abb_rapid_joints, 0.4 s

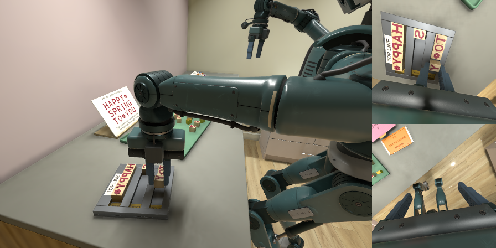R joints 127 37 -99 104 -58 97 -114, 394 -136 277, 0 0 -100, 0 -100 0, 110. L joints 92 102 -97 98 -92 85 -56, 300 580 47, 0 1 -100, -79 -62 -1, 23. Torso joints 331. Base. Camera 60 784 338, 57 -70 -43, -77 -64 3
T_ROB_R: MoveAbsJ [126.9,37.1,-98.7,103.9,-58.3,96.7,-113.7], vmax, fine, tool0;
T_ROB_R: g_MoveTo 110.0;
T_ROB_L: MoveAbsJ [92.5,102.3,-97.5,97.9,-91.6,84.9,-56.1], vmax, fine, tool0;
T_ROB_L: g_MoveTo 22.8;
Set_torso [331.2];
Set_base [0.0,0.0,0.0];

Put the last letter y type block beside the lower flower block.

T_ROB_L: MoveAbsJ [91.5,101.7,-98.6,98.0,-91.7,82.9,-55.4], vmax, fine, tool0;
T_ROB_L: g_MoveTo 11.7;
Set_base [-0.2,-0.1,0.0];
